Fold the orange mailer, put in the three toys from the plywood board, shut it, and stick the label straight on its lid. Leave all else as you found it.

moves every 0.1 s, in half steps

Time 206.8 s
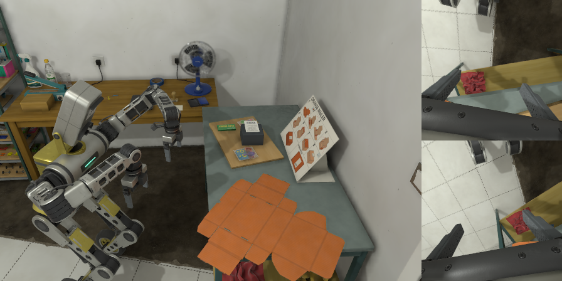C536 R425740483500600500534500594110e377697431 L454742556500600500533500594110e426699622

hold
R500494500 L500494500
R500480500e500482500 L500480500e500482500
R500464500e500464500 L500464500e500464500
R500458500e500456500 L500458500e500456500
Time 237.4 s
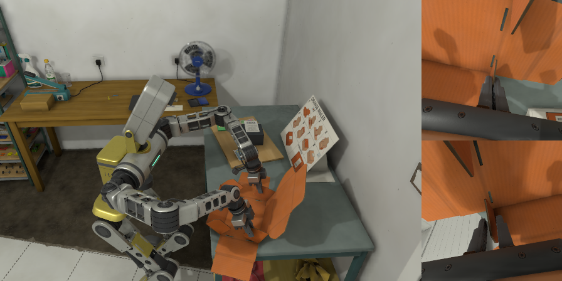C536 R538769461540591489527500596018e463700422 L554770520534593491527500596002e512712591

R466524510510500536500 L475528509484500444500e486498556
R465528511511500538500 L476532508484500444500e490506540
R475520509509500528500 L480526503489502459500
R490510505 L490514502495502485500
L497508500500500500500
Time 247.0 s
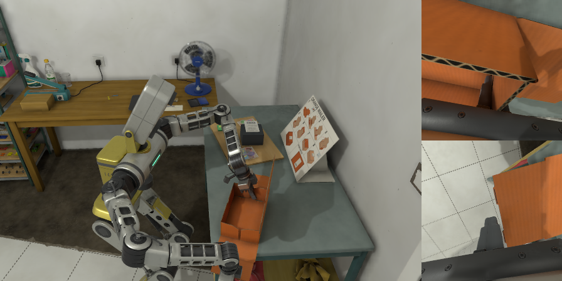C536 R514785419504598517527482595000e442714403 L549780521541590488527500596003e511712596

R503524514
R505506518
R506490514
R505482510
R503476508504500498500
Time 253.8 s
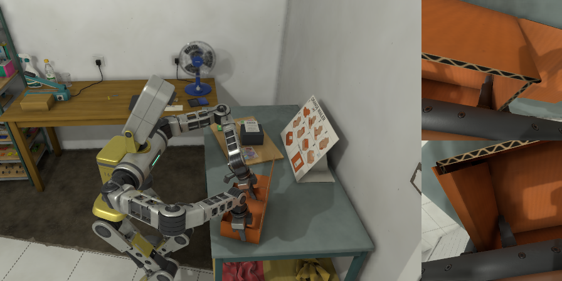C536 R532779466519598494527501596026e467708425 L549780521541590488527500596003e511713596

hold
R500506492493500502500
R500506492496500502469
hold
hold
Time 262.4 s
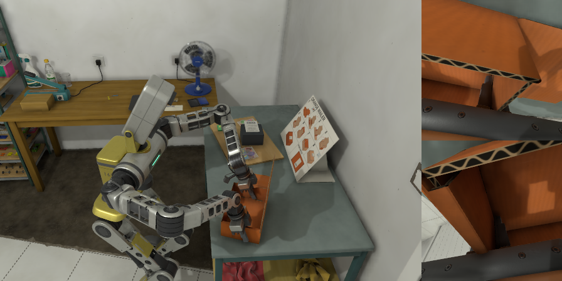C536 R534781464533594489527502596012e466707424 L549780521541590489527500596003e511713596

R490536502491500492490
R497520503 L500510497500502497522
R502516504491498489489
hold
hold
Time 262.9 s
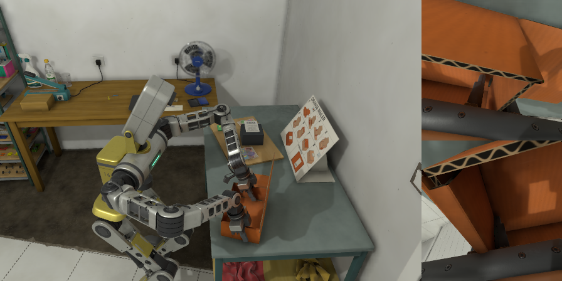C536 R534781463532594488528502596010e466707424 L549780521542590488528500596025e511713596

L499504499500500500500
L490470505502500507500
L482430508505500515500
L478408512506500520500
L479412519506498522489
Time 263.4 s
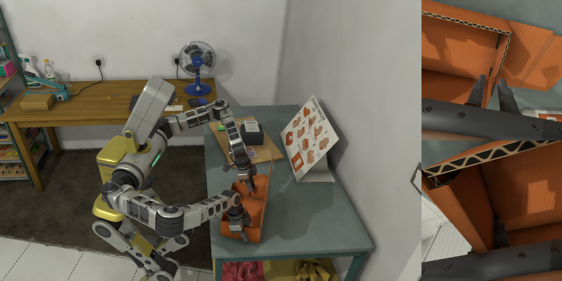C536 R534780464533594489527502596010e466707423 L544765523530595491527500596025e510707597

L493428543508498524500
L505448568508500524477
L515470583506500522500
L520486584506500520500
L515496555503500511500
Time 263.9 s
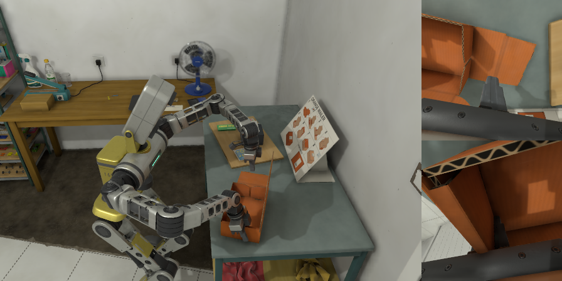C536 R534780464533594489527502596010e466707423 L546754542511599497527500596000e506703606

L506500520
L501502501501500501500
hold
hold
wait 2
L503504500
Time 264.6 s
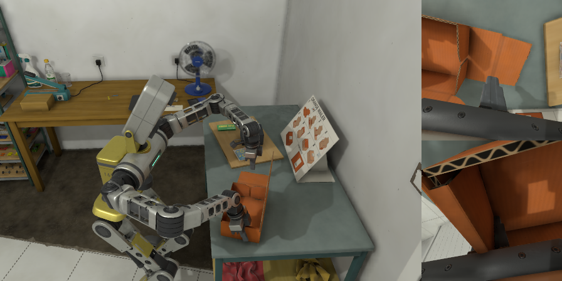C536 R534780464533594489527502596010e466707423 L547754543510599497527500596000e505704607

hold
L503504500
hold
hold
hold
L513520536500500503500
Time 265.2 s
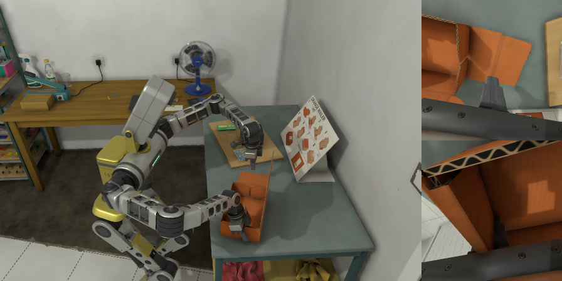C536 R534780464533594489527502596010e466707424 L547755543510599497527500596000e505704607

L524540571502498507500e487520537
L528550587502498510500e483522542
L527548583502500510500e487520532
L527552580503500508500
L524558571502498507500
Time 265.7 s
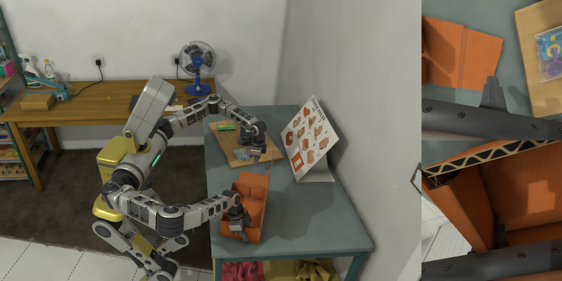C536 R534781464533594489527502596010e466707424 L554768566502600499526500597000e502710616

L516574548502498504500
L509586522
L503568506501500501500
L498540496
L497516489
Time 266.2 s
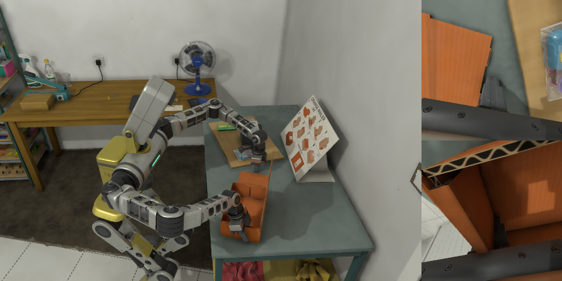C536 R534780464533594489527502596010e466707423 L555784570500600500525500597000e502717617

L498506484
L497506480
L495504479
L497490483
L497472486496500502500
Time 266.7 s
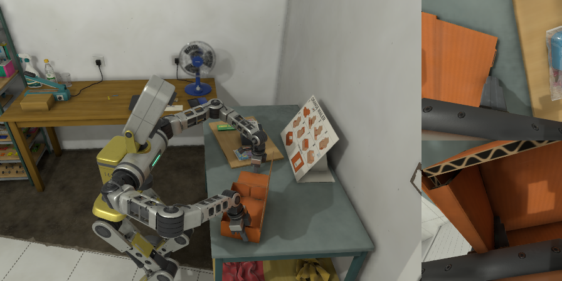C536 R534781464533594489527502596010e466707423 L555782568500600501525499597000e503716616

L495458479482502505500
L493454472465502508500
L492458465449500513500
L489462457441500516500
L488470448435502516500e485522522
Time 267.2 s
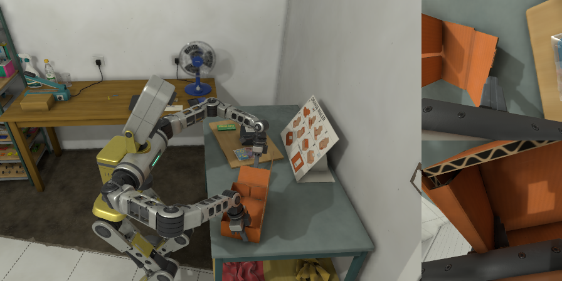C536 R534781464532594489527502596010e466707423 L553771561490593464524538590000e499717621

L487482447435502516500e489528517
L490500461445500515500e491532513
L493520472459500511500
R501518499 L495540476478500506500
L493550469e501536493
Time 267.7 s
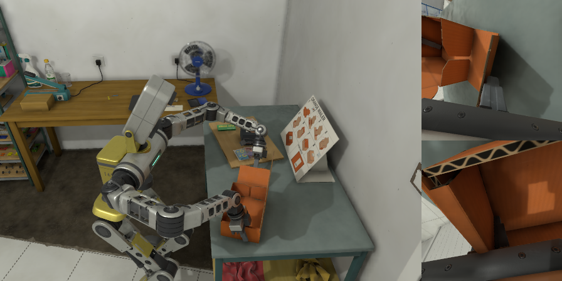C536 R534781464532594489527502596010e466707423 L551775553483572433519569570000e497725624

L490552469e503536491
L495544482499500501500e501530493
L500524489
hold
hold
hold
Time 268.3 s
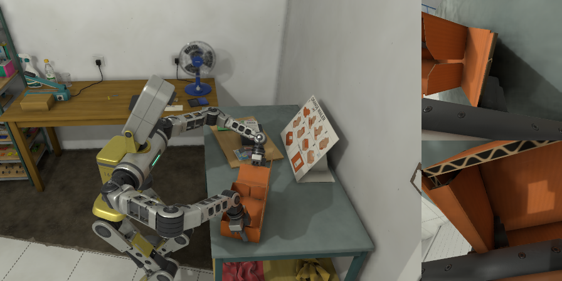C536 R534780464533594489527502596010e466707423 L550782550482571432518570569000e498731622

L501488496504500498500
L500472492508500497500
L497456486510498498500
L495446479510498498500
L493444469508500497500
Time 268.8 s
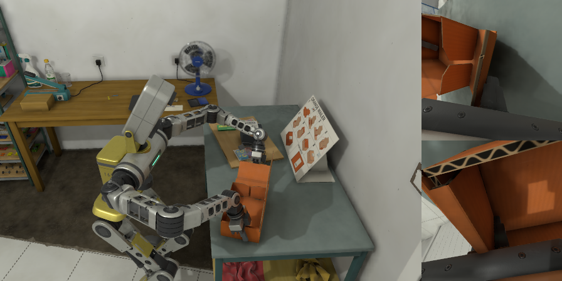C536 R534780464533594489527502596010e466707423 L549773547484576437519565574000e499727622

L490448461508502497500
L488454451510500498500
L485462445513500498513
L487476447514500497500
L488488451514500497522
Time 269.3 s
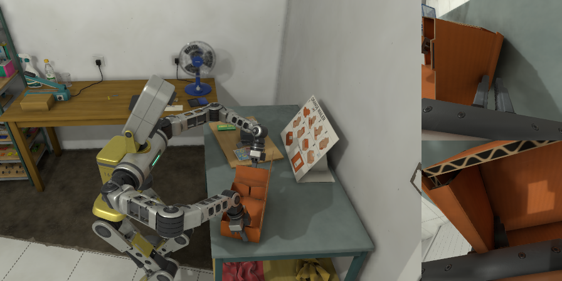C536 R534781464533594489527502596010e466707423 L546762534486583446521556580013e503721615

L490500452514500497500e520478461
Re504498507 L489508454515500495516
L490516461525500494500
L487518461532502492515
L490526466535500492500
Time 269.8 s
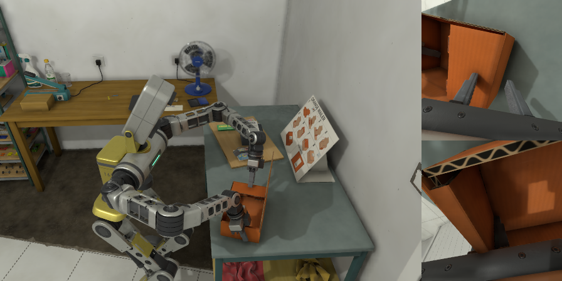C536 R534781464533594489527502596010e466706424 L543763523491593464524537590053e509714603

L494526478535500492509
L497526486536500490500
L500528489535500489495
L504528496528500485500
L510528501516500482500
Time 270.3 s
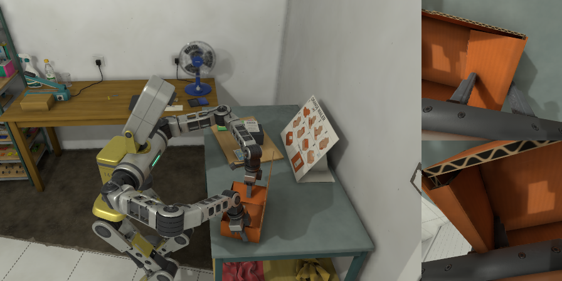C536 R534781464532594489527502596010e466706424 L542770519501600494525505597057e512709588

L509520503507500487500
hold
hold
hold
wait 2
L510520504498500490492
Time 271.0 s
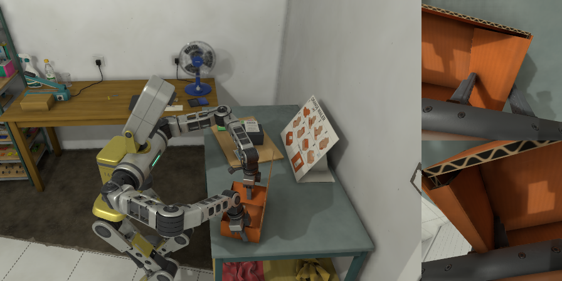C536 R534781464532594489527502596010e466706424 L543772519507600497526501597057e512709587

L519538506497500483485
L521544506498500482500
L521540504500500486497
L514526502501500490500
L509514505504500496493
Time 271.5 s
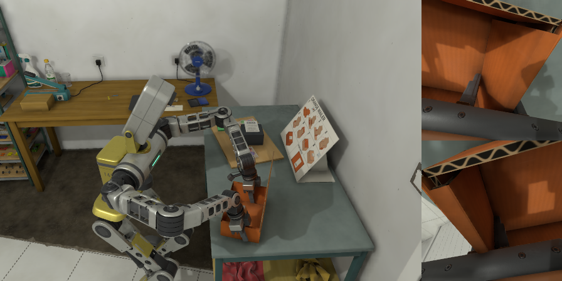C536 R534781464532594489527502596010e466706424 L547781520521598496526498597039e512712589

L504506507
L506504511504498498490
L506504514504498498490
L506504514506498500495
L506504514507498498490
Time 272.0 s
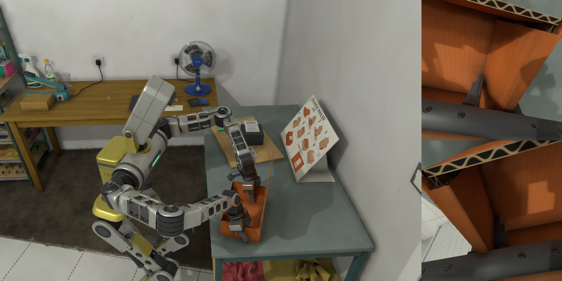C536 R534781464532594489527502596010e466706424 L547781520521598495526499597030e512712590

L506504511507500498490
L506504511507500498490
L505504510508500500490
L506504508508500500490
L506504508
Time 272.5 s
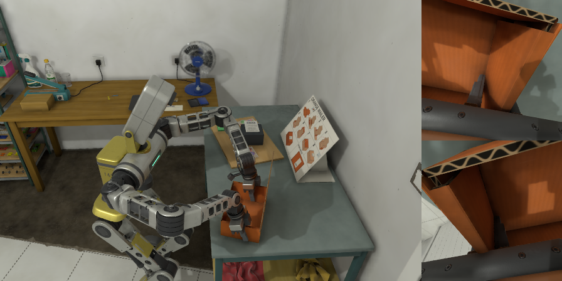C536 R534781464532594489527502596010e466707424 L547781521520598495526500597025e512713590

hold
hold
L504504507508500497490
hold
L504504507
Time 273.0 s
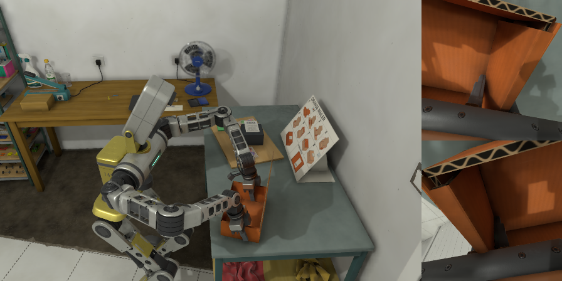C536 R534781464533594489527502596010e466707424 L547781521521598495526500597023e512713591

hold
hold
hold
hold
L501502499500500500500
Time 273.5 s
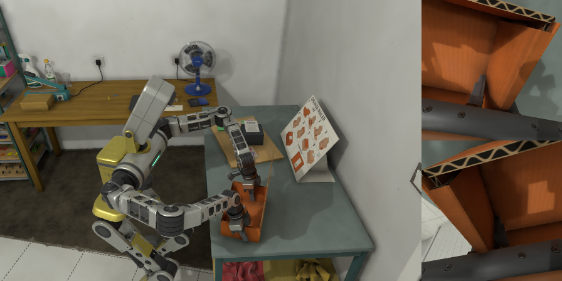C536 R534781464533594489527502596010e466707424 L547781521521598495526500597023e512713591

hold
L501502499503500500490
L501502499503500500490
L501502499501500499510
hold
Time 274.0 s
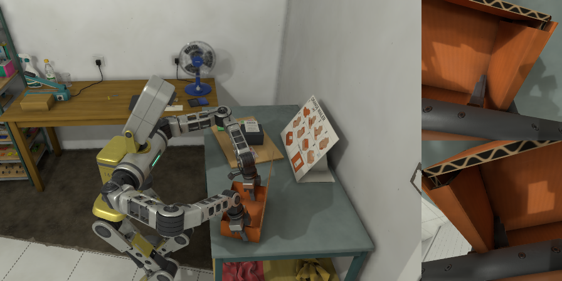C536 R534781464533594489527502596010e466706424 L547780521521598494526501597030e512713591

L500502500503500500500
hold
hold
L500500500500500500469
hold
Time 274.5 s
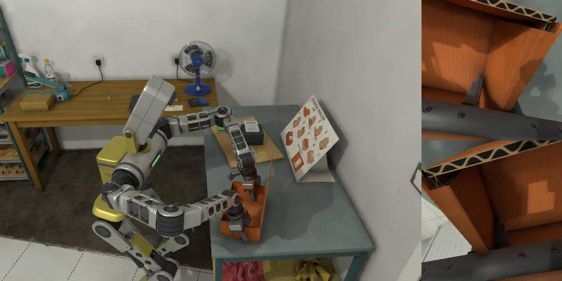C536 R534781464533594489527502596010e466706424 L547781521521598495526500597024e512713591

hold
L501502499
hold
L501502499503500500500
hold
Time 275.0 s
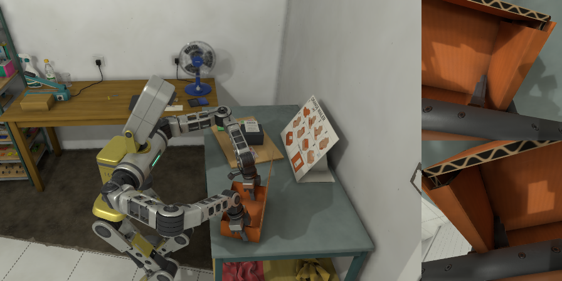C536 R534781464533594489527502596010e466706424 L547781522520598494525501597019e512713591

hold
hold
hold
hold
hold
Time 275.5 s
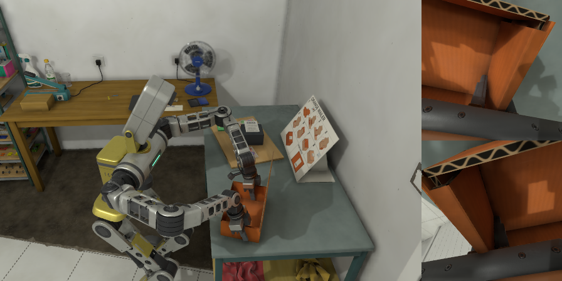C536 R534781464533594489527502596010e466706424 L547781522520598494525501597017e512713592

L501500496503500500510
L500500494503500500506
hold
L501502501
L501502501503500500490
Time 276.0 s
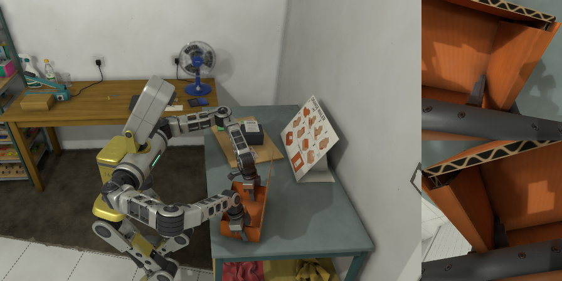C536 R534781464533594489527502596010e466706424 L547780521520598495526500597024e512713591

L504502507508500500490
L507502510514500497490
L506502511514500497490
L506504511513500498490
hold
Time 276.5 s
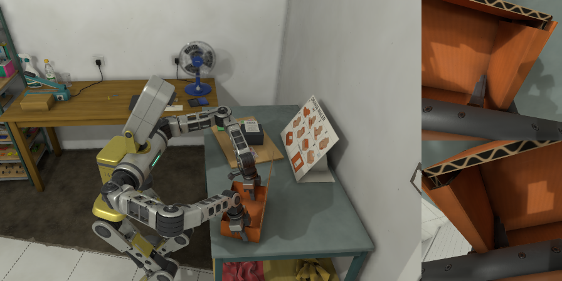C536 R534781464533594490527501596010e466707424 L548780522520598496526498597020e512712590

L506504508513498498490
L506504508513498498490
L506504508513500498490
hold
hold
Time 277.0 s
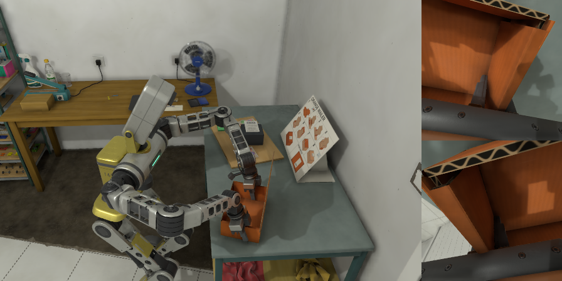C536 R534781464532594489527501596010e466707424 L548780522520598496526498597017e512712590

hold
hold
hold
R501516493 L505502510511498497500
R500516492 L506502514
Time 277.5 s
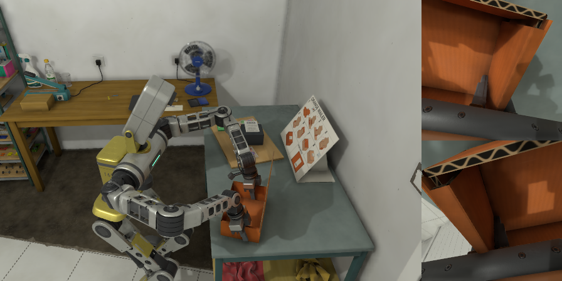C536 R534781464533594489527502596010e466707424 L548780523521598497526498597013e512712590

R500516489 L506502517511498497492
R500516486 L505500515510498498494
R498516482 L508502518510498498494
R498518479 L509502520510498498495
L508502521511498500495
R498518479490500493500 L508504521511498500495
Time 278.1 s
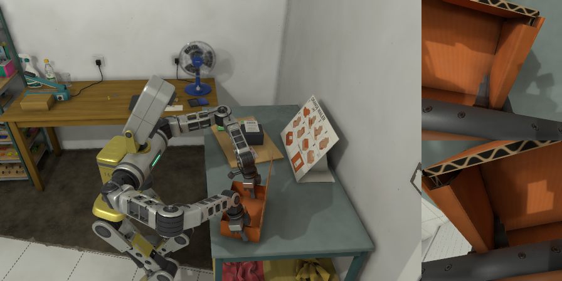C536 R534780464533594490527501596010e466706423 L548780523521598497526497596009e512712591

hold
L509504520
R498518479490500493505 L509506520510498498505
R498518482 L510512518508498491500
R498518484 L509520514505498486500
R501518487 L509528511502498480505
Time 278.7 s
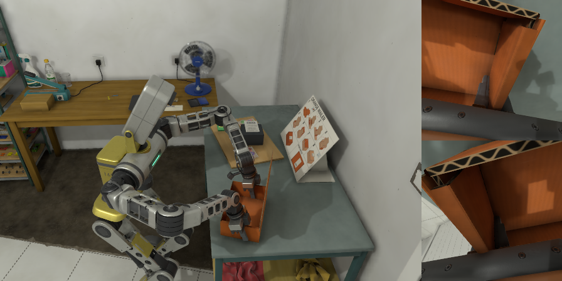C536 R534780464534594489526502596010e466706424 L548780523524597496526497596011e512712592

R501518490 L506536508501498479500
R501516493 L504542507501500479500
R503516494 L502548504501500479500
L497548506502500483500
R503516494
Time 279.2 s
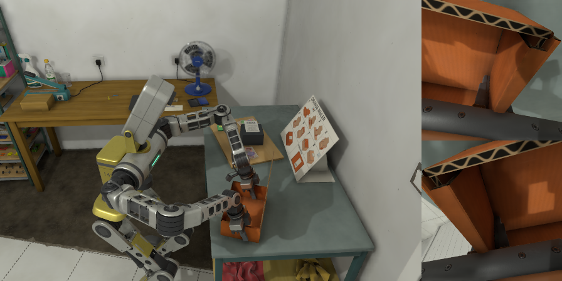C536 R534781465532594489526502596010e466707424 L549781523533594493526498597010e511712594

L495550506504500487505
hold
hold
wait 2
R503510500491500492490 L500526503504500487490
R503506503491500492520 L504506501504500487521
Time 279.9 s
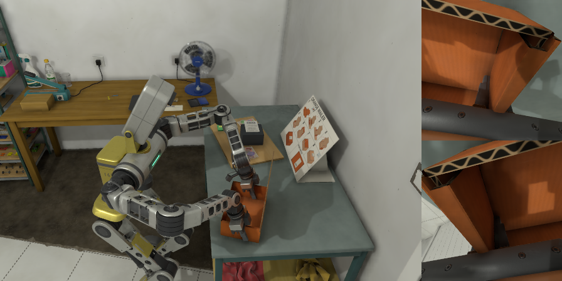C536 R534781465533594489526502596010e466707424 L549781523533594493526498597009e511712594

R503502503 L506498500
R500494503493502493517 L506490500504500487524
R493474504497500503500 L497470497506500500500
R487446505500500511500 L487440499506500511503
R483432506502500516500 L477406501505500518500e491450495
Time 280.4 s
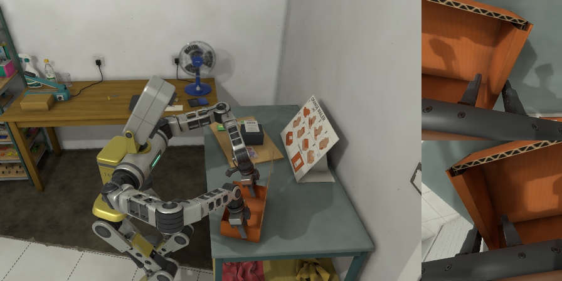C536 R532772466528595488526504596035e466703425 L548771523530595497526495596038e511709593

R482434508502500513504 L469390507505496521504
R482434508503500511500 L466398528501482520500
R482434508505502513500 L469424553496468516503
R484434502507508512500 L477458577490452510500
R484438493510516510503 L485484590488442507503
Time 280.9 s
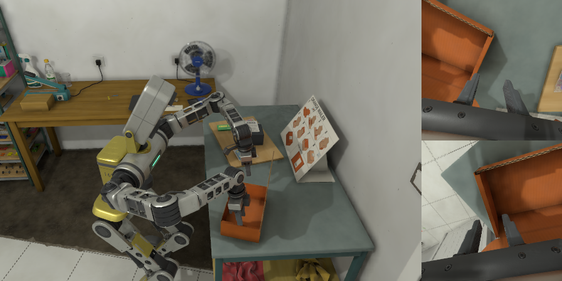C536 R528754467517598492529503596042e463696425 L540750536517599498498502600048e506699602

R485448484513522507500e480480489 L486496594486438506500
R489460476516526507500e478486485 L485498595486438506503
R491466472517528505500 L486498597489438506500
R493470472517530502503 L486498597490436507500e449514572
R493474472516530501500 L485498595492436509500
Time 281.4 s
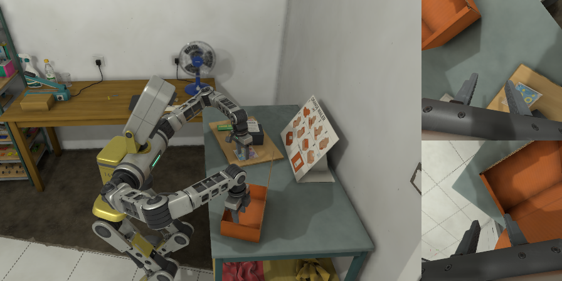C536 R525743460512599503553491584045e458693421 L536749562513599495442511581051e493703624

R493474472516530504500 L485496595492438509505
R493474472516530504500 L486498597493438507500
R495472473517530502500 L486496597493436507503
R493472472517530502500 L485496595495436509500
R495472470516528501504 L485496595497438509503
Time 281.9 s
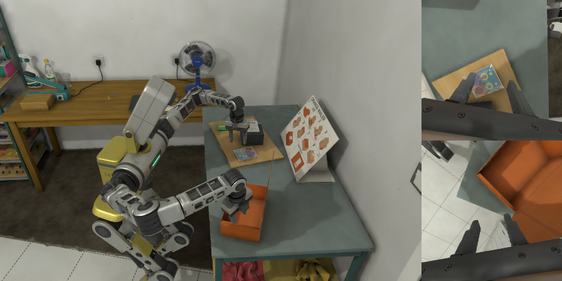C536 R523736453512598516575481564045e452693416 L531748588508600495406509533062e478711639

R496474472514528502500 L486496597497438509500
R498474473516530504500 L486496597499438507503
R502476477517530505500 L485498598500436506500
R506480479517528505500 L486498597500436506503
R512482481516528507500 L486496597500436506500
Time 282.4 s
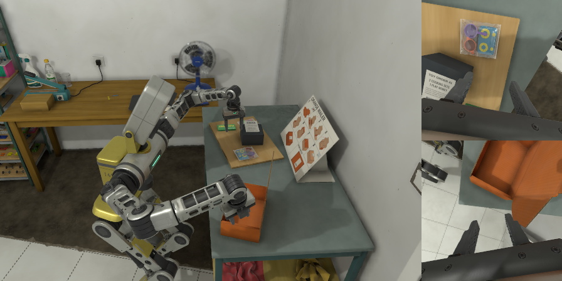C536 R524729446514595527589476538049e448694413 L527747615504600497404503474068e466719646

R516486485516526509500 L486496594502440507503
R514490491513522509500 L488496577502452504500
R514494494509516505500 L492498558503462503500
R513494495507514504500 L493498548504468501500
R513496495509514505500e509494508 L495498550504468501503
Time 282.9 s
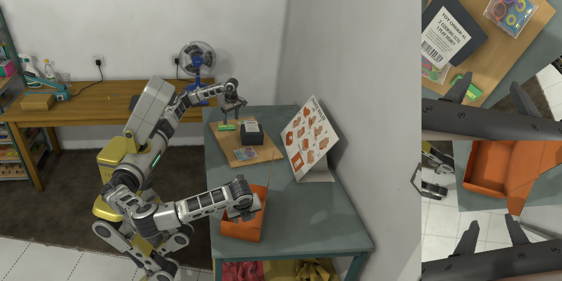C536 R527726444513593534596480518049e451694415 L524746633502600500422502437074e460723648

R515496495510516507500e502494507 L492498558503462500500e485498505
R520494494512518508500e519500515 L491498565503458500500e480492506
R523494496513518509500 L490498573503454500503e482494505
R527494495515522511500 L489500585504444501500e487496505
R530492495516526512500 L489506588503438500500e487498505
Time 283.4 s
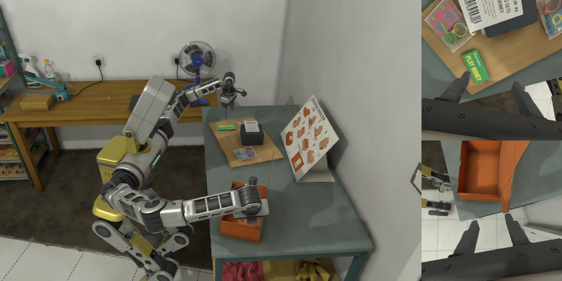C536 R533725442512589543599487498049e456694419 L522746653501600503458503409077e456722649

R531492493516526512500 L490528573504436498500e483502506
R531494493516526512500 L493548551503436497500e479504505
R531492493516526512500 L497558527503438497500
R528492493515524511500 L499552510500446497500
R517496497509514505500 L500530503500468497500
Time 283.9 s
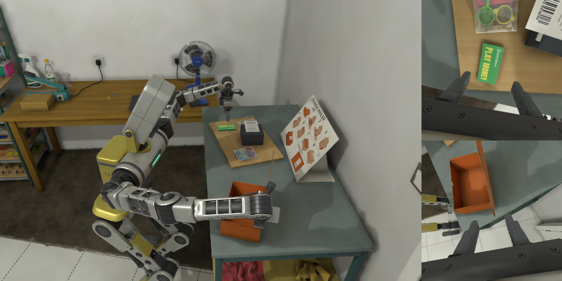C536 R541723441514584553597500474049e466696428 L520758663501600505511504401077e451723650

R504500498
L501500499500500500500
hold
hold
hold
L500498500
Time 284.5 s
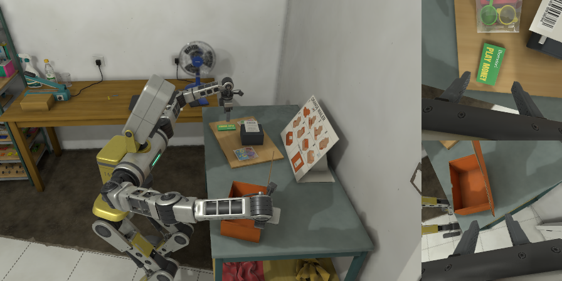C536 R541723441514584553597500474049e467697429 L520758663501600505513505401077e451723650

R499498499 L499496499
hold
hold
hold
L502536510493502513500
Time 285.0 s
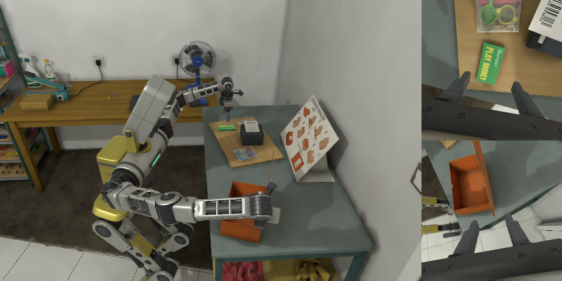C536 R541722441514584553597500474049e466697429 L520758663500600504512504401077e451723650

L502568518489502523500
L500562514492502517500
L499538504
L500540500
L500552500
